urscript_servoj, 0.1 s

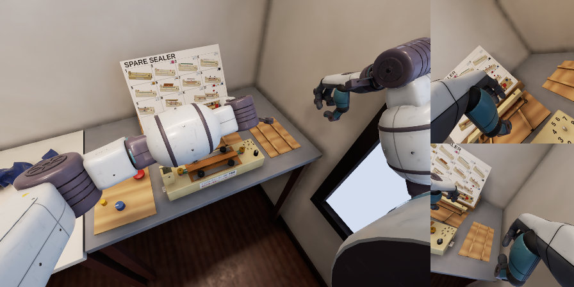R joints 10 43 38 129 46 -100 14, 471 -558 1080, 0 -1 -100, 97 -25 1, 10, tips 24 37 133, 26 80 136, 9 55 92. L joints 80 0 -86 91 13 -86 71, 673 -306 959, 28 7 -96, -93 27 -25, 55, tips 21 -23 153, 34 -99 155, 9 -97 155. Torso joints 524. Base. Head -24 48. Camera 153 -32 1497, 61 -27 -75, -41 -91 0
servoj([0.1727, 0.7483, 0.6634, 2.2538, 0.8064, -1.7435, 0.2520]) # right
rq_move(233) # right
set_thumb([0.024, 0.037, 0.133]) # right
set_index([0.026, 0.080, 0.136]) # right
set_middle([0.009, 0.055, 0.092]) # right
servoj([1.4043, -0.0065, -1.4995, 1.5831, 0.2199, -1.4925, 1.2429]) # left
rq_move(138) # left
set_thumb([0.021, -0.023, 0.153]) # left
set_index([0.034, -0.099, 0.155]) # left
set_middle([0.009, -0.097, 0.155]) # left
set_torso([0.524])
set_base([0.000, 0.000, 0.0000])
set_head([-0.4188, 0.8455])

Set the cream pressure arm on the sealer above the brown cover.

servoj([0.1718, 0.7480, 0.6623, 2.2534, 0.8052, -1.7433, 0.2518]) # right
servoj([1.3860, 0.0220, -1.4934, 1.5504, 0.1648, -1.4391, 1.2994]) # left
rq_move(172) # left
set_thumb([0.021, -0.030, 0.153]) # left
set_index([0.034, -0.088, 0.155]) # left
set_middle([0.009, -0.086, 0.155]) # left
